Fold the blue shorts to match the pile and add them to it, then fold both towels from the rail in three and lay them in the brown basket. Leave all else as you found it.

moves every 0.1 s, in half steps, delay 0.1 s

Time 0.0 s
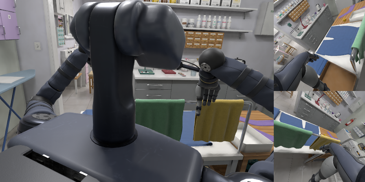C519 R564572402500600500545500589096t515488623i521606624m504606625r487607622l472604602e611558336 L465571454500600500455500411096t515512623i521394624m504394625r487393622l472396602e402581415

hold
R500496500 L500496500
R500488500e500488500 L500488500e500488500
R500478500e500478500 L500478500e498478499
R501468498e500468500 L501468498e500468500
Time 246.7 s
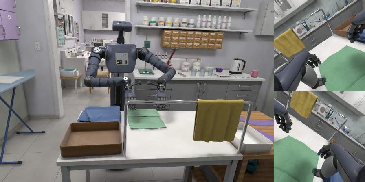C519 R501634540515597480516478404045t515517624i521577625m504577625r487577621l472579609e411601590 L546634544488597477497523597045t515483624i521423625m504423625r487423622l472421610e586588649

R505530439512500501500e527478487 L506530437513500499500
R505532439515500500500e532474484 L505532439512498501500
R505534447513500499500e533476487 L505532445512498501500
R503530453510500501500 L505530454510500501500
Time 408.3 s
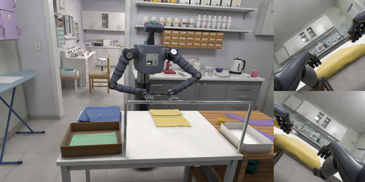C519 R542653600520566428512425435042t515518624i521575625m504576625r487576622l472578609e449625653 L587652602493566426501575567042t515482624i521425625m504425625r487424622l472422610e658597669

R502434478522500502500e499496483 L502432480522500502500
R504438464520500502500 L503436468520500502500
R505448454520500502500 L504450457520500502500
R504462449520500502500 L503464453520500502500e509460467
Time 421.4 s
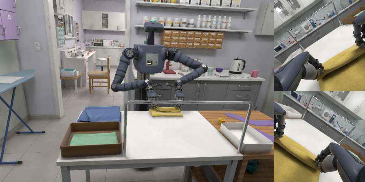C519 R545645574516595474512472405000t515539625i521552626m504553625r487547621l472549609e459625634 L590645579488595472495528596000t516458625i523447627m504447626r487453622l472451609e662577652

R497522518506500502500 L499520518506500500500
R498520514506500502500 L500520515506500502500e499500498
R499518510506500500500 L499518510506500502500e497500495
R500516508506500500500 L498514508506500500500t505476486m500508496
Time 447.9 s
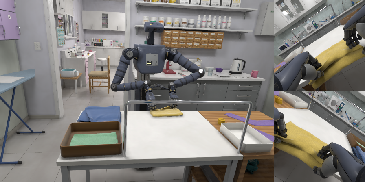C519 R544655589514599493513491401034t515522624i521571626m504571625r487572622l472574609e457626640 L583654594489593465491534593000t515463626i521446627m503449627r487451622l472449610e658588656

Lt502474490i499513495m501509495
Lt504463484i498517492m502512494
Lt504463482i498518491m502512493
Ri499500499
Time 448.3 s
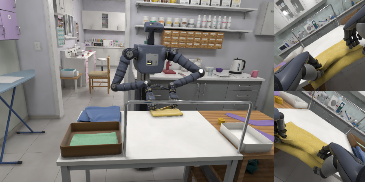C519 R544655589514599493513491401034t515522624i521571626m504572625r487572622l472574609e457626640 L583654594489593465491534593000t516461625i522448626m504450627r487453622l472451609e658588656

Lt502465483
Rm500500501 Lm497513493
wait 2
R500498500501502498500i501500500
R500492500499504498500
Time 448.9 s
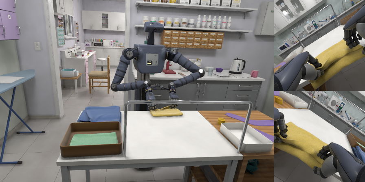C519 R544655589514599493513491401034t515522624i520571625m504571626r487572622l472574609e457626640 L583654594489593465491534593000t517460625i522448626m508449627r487453622l472451609e658588656

R500488500498504499500i501500501
R501486498496506499500
R502486492494504498500
R503488488494502500500m500500499e503498488
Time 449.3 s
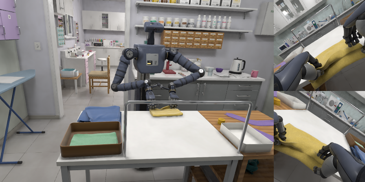C519 R544652588515598491509489401034t515522624i521572626m504571626r487572622l472574609e458626641 L583654594489593465491534593000t517460625i522448626m507449627r487453622l472451609e658588656

R504488485494500500500
R507492481494500498500
R508498479496500499500 L500500500
R507504481
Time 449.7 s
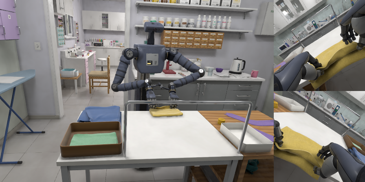C519 R545650585516598486509485402034t515522624i521571626m504571625r487572622l472574609e459626639 L583654594489593465491534593000t517460625i522448626m507449627r487453622l472451609e658588656

R505510489
R504512495
R501514502
R500516508
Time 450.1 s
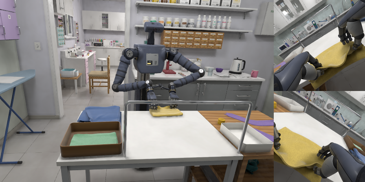C519 R546651582516598486509484402034t515522624i521571626m504571625r487572622l472574609e461626638 L583654594489593465491534593000t517460625i522448626m507449627r487453622l472451609e658588656

R498514508
R498510508
R499506504
hold
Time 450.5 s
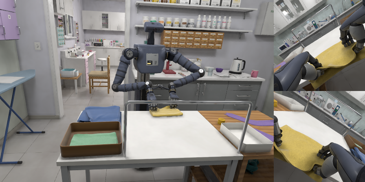C519 R546655584516598486509484402034t515522624i521571626m504572625r487572622l472574609e460627640 L583654594489593465491534593000t517460625i522448626m507449627r487453622l472451609e658588656

R500500500
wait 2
R500500500508500502500t500493500i500506499m500507500r500507500l500507500 L498500499502500501500t502469485i498516493m497512494r500498500l500499500
R501498502514498502500t500485500i500515500m501517500r500515500l500515500 L498498499504500501500t500490495i499499499m497497498r499488502l496488503
R501498502514498502500t500482500i500518500m501522500r500517500l500516499 L499498498506502500500t499521501i499478502m498469502r499470503l497471503
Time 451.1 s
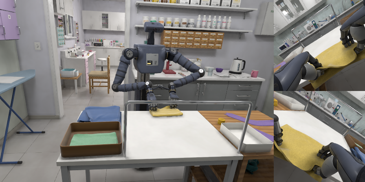C519 R546655584515598488509487401036t515521624i521572626m504573625r487573622l472575609e460627639 L583654594489593465491534594000t517460625i522448626m506449627r487453622l472451609e658588656

R499498504510500501500m501521499r500513500 L499498496508500500500t499532500i498467500m500460499r498463500l500467500
R499498504506500500500m500515499 L500498492510500501500t500537500i499466498m501466498r501473499l503471496
R498500506l500502500 L502498492510500501500t499524499i499480498m501485497r502487498
R500500506m500503500 L502498494508500500500t499511499r502492498l502490497
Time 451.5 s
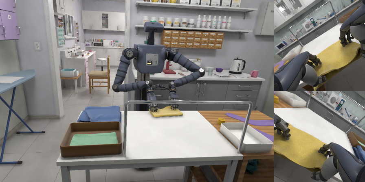C519 R546654585515599496510495401074t515504624i522590626m505597625r487590622l472591608e461627638 L583654593489595471491528596055t516486626i521418627m503414626r486417623l470417611e659586654

R500500508m500494501l500501500 L500500494508500500500i500498500m500499500
R500500508m499491501 L499502496510500501500r500496499
R498502506 L501504498510500503500
R498502506498500499500m500495500 L500504500508500502500
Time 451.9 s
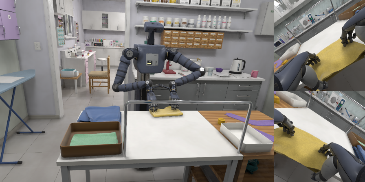C519 R546654587515599496510495401074t515503624i522590626m504595625r487591622l472592608e461627639 L583654592488597478491521597072t515497625i521410625m504409625r488410622l472407608e658585652

R500502508496500501500m500496500 L499504502508500500500
R500502508496500501500 L499502502508500500500
R500502506496500499500 L499502502
R499502502496500499500 L501502502502500501500
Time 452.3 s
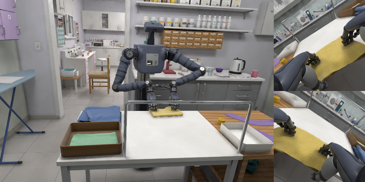C519 R546655588514599494510493401072t515503624i522590626m504591625r487591622l472592608e460627640 L583655592487598483491516598073t515497625i521410625m504409625r488410622l472407608e658583651

R500502500496500499500
R500504500496500499500 L501502498
R501502498496500501500
R499502496496500501500
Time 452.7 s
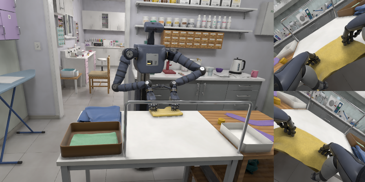C519 R546655588515598491510489401072t515503624i522590626m504590625r487591622l472592608e460627641 L583655593487598485491514599073t515497625i521410625m504409625r488410622l472407608e659583651

R499502496496502499500e495498494 L501500498
Re497498495
R501500496498500499500m500501500 L501502498
L500502500
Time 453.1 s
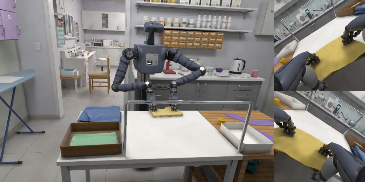C519 R546656587515598488509486401071t515503624i522590626m504589625r487591622l472592608e459627641 L583655592487598485491514599073t515497625i521410625m504409625r488410622l472407608e658583651

R501500498 L499502502
Rm500501500 L499500504
Rm500502500 L500500506e499496496
Lm500501500
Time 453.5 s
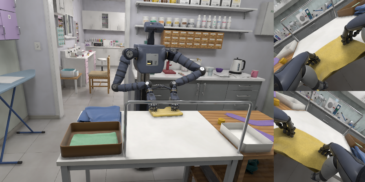C519 R546656587515598487509486401071t515503624i522590626m504589625r487591622l472592608e459627641 L583655592487598485491514599073t515497625i521410625m504409625r488409622l472407608e658584651

hold
hold
L500502500
L499504502502500499500
L498506501
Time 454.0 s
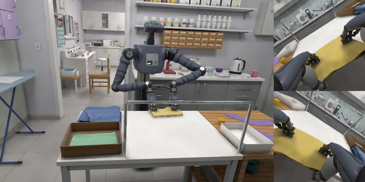C519 R546656587515598487509486401072t515503624i522590626m504591625r487591622l472592608e459627641 L583656593487598485491514599073t515497625i521410625m504409625r488409622l472407608e659583650

hold
L501502496
L502502492m500502500
L501502490
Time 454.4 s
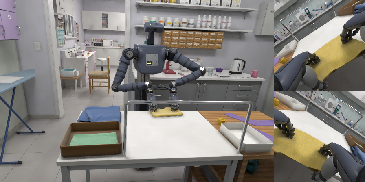C519 R546656587515598487509486401072t515503624i522590626m504591625r487591622l472592608e459627641 L583656593488598485491513599073t515497625i521410625m504409625r488409622l472407608e658583650

L501502488
Rm500500501 L501500488m500499500
L499500487r499499500
L499502489
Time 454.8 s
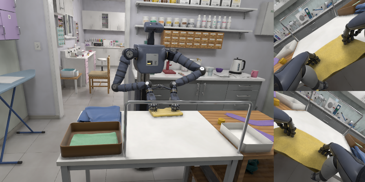C519 R546655587515598487509486401072t515503624i522590626m504591625r487591622l472592608e459627641 L583656591488598485491514599071t515497625i521410625m504412625r488410622l472407608e658583649

L500502492m500498501
Lr500499500
Lm500497501
Rm500501499 Lr500499500
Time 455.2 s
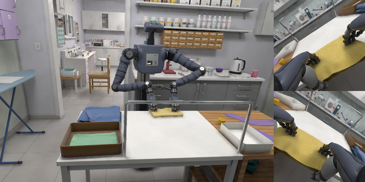C519 R546655587515598487509486401072t515503624i522590626m504591625r487591622l472592608e459627641 L583656589488598485491514599072t515497625i521410625m504411626r487409622l472407608e657583648

Lm500497500r500499500
hold
L501502498m500497500
R500500500t500504500i499497500m500496500r500496500l500496501 L501500498t500497500i500504500m500503500r500504500l500505501
R499492504t500505500i499496500m500495500r500495500 L499492502t500496500i500505500m500504500r500505500
R498484506i500496500 L500486506498500499500t500496500m500504500r500505500
R499486510494498500500t500503500i500499500m500499500r500495500l500496500 L501488513492502500500t500496500m500501500r500506500l500504500
R500494515484496499500t501510500i500495500m500498500r500495500l500495500 L503494518484502497500t501484499i500508500m500505499r500506500l500504500
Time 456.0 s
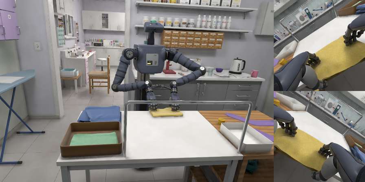C519 R545654588515598487509486401064t515507624i521587626m504586625r487587622l472588609e459627641 L583655590488598485491514599065t515494625i521414625m504413625r487413622l472412609e658582649

R497500518477496500500t500503500i500499500m500499500 L510500522478504496500t502473497i500514499m500508499l500504500
R496504515475496499500t500498500r500502500l500502500 L514502523476504497500t500502500i500499500m500501500r500498500l500497500e512512537
R496506513475496499500l500504500 L515504521474504497500r500496500
R497508512475494499500 L516506517474506497500
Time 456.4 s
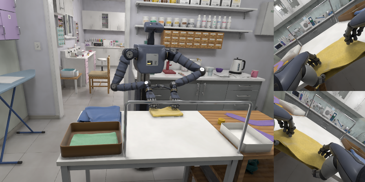C519 R545653590516595473512471405058t515512624i521585626m504585625r487582622l472584609e456626645 L585654593489595471494529596039t516475623i521424625m504419625r487418622l472416609e660585656

R495508509475494499500t500499500 L513508514474506497500
R498510508473496499500 L507508510474504497500m500499500
R498510506473498499500e492498512 L504508507474502497500
R498512506473500499500e495500509 L501510504474500497500
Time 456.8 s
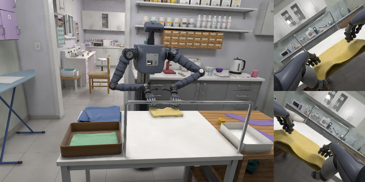C519 R545655592518588456515453413062t515508624i521585626m504585625r487586622l472588609e452625650 L588655596491588453498547588061t515491625i521415625m504415625r487414622l472412609e661589663

R499512504474500497500 L499512504473500499500
R499512504474500497500 L499514504473500499500e482526503
R499512504474500497500 L499514502474500497500
R500514500474500497500 L498512499474500497500
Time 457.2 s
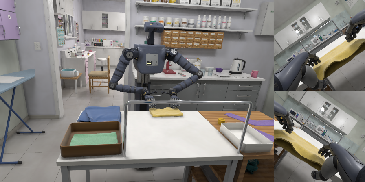C519 R544657592520577439515436424062t515508624i521585626m504585625r487586622l472588609e451625652 L588657596492577436500564577062t515492625i521415625m504415625r487414622l472412609e659595666

R501514496474500497500 L499512498473500499500
R502512494474500497500 L500512494473500499500
R502510492476500497500 L501512490474500497500
R501510488478500498500 L501510488478498498500
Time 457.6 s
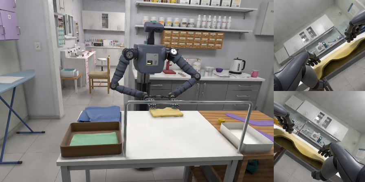C519 R545659591521563425513422439062t515508624i521585626m504585625r487586622l472588609e453626652 L588659595493562422501578562062t515492625i521415625m504415625r487414622l472412609e654601666

R499508487482500499500 L501508490484500499500
R501506490487500501500 L500504492488500499500
R501502496494500500500 L501502496
L501500498498500499500
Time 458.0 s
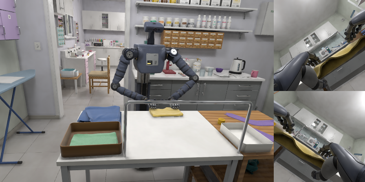C519 R545660588522551417512414450062t515508624i521585626m504585625r487586622l472588609e456627650 L588660593494551414502586551062t515492625i521415625m504415625r487414622l472412609e650605665

R500500500
L500500500
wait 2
Rt500505500i500496500m500495500r500495500l500495500 L500498500t500495500i500505500m500505500r500505500l500506500
R498498499502502499500 L499496502502498501500
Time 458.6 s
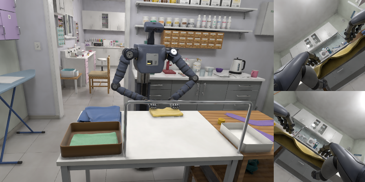C519 R545660588522551417512414451062t515508624i521585626m504585625r487586622l472588609e457627650 L588660592494550414502586550062t515492625i521415625m504415625r487414622l472412609e649605665

Rt500505500i500496500m500495500r500495500l500495500 Li500505500m500505500r500505500l500506500
R500496500502500501500t500504500i500495500m500495500r500495500l500496500 L500498500502500501500t500496500i500505500m500505500r500505500l500506500
R500496500502500501500t500504500i500495500m500495500r500495500l500495500 L502496501502500499500t500496500i500505500m500505500r500505500l500506500
R499496502t500504500i500495500m500495500r500495500l500495500 L502496501502500499500t500496500i500505500m500505500r500505500l500506500
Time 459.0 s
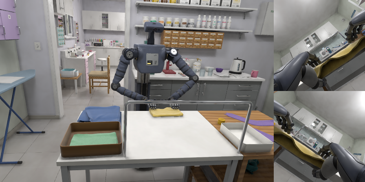C519 R545660588522552417512414450051t515514624i521580626m504579625r487580622l472581609e456627650 L588660593494551414502586551051t515487625i521421625m504420625r487420622l472420609e650605665

R499498502502500501500t500504500i500494500m500495500r500495500l500495500 L500498500502500501500t500496500i500505500m500505500r500505500l500506500
R500498500t500504500i500494500m500495500r500495500l500495500 L498496499502500501500t500496500i500505500m500505500r500505500l500506500e504494493
R500498500502500501500t500504500i500494500m500495500r500495500l500495500 L499496502502500501500t500496500i500505500m500505500r500505500l500505500
R500496500504500499500t500504500i500494500m500495500r500495500l500495500 L500498500502500501500t500495500i500505500m500505500r500505500l500505500
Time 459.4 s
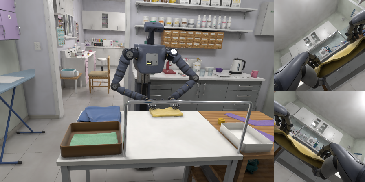C519 R545659588521553418512415448040t515518624i521573626m504573625r487573622l472575609e456627651 L588659593495553415502585553040t515482625i521427625m504427625r488427622l472428609e651604665

R499496502t500504500i500494500m500495500r500495500l500495500 L499498502504500501500t500495500i500505500m500505500r500505500l500505500
R499496502502500501500t500505500i500494500m500495500r500495500l500495500 Lt500495500i500505500m500505500r500505500l500505500
R500498500502500501500t500505500i500494500m500495500r500495500l500495500 L499496502502500501500t500495500i500506500m500505500r500505500l500505500
R500498500t500505500i500494500m500495500r500494500l500495500 L500496500502500499500t500494500i500506500m500505500r500505500l500505500
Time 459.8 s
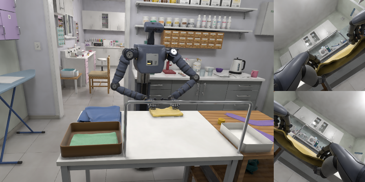C519 R545659589522555419512416447029t515523625i521566626m504567625r487567622l472569609e455627651 L588659593494554416501584554029t515477625i521433626m504433625r488433622l472434609e651603665

R499496502502500501500t500505500i500493500m500495500r500494500l500494500 L500498500502500499500t500494500i500506500m500505500r500505500l500505500
Rt500506500i500493499m500495500r500494500l500495500 L500498500502500501500t500494500i500506500m500505500r500505500l500505500
R500498500502500501500t500506500i500492499m500495500r500494500l500494500 L499496502502500501500t499494500i500506500m500505500r500505500l500505500
R500498500504500501500t500506500i500492499m500495500r500494500l500494500 L499496502502500501500t499494500i500507500m500506500r500505500l500505500
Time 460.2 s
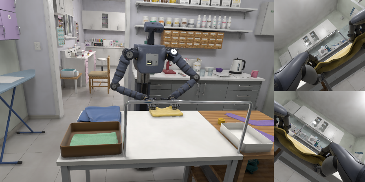C519 R545658589521556420512417445020t515527625i521561626m504562625r487561622l472563609e455627651 L588658593495556417502583556018t516472625i521439626m504438625r488438622l472439609e652603665

R499498502t500506500m500495500r500494500l500494500 L502498501502500501500t500493499i500508499m500506499r500505500l501505500
R499498502502500499500t500507499i500492499m500494499r500493499l501494500 L500498500502500501500t500492499i500509499m500507499r500506500l501505500
Rt500508499i500495499m500494499r500493499l501494500 Lt500495499i500509498m500507499r500506500l500505500
Rt500509499i500497499m500493499r500493499l500494500 Lt500496499i500504498m500507499r500506499l500505500
